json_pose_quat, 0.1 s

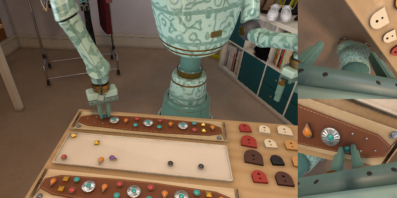R 92 -482 29, 0 -1 -100, -10 -99 1, 17. L 408 172 101, 0 0 -100, 0 -100 0, 110. Base. Camera 845 -683 628, -73 39 -57, 48 88 -1
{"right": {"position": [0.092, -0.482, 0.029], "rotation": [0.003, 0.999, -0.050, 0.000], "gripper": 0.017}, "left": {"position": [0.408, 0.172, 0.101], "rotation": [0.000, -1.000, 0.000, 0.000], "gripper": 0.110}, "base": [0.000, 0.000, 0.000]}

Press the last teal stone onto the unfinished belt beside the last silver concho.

{"right": {"position": [0.091, -0.482, 0.021], "rotation": [0.003, 0.999, -0.050, 0.001], "gripper": 0.000}}
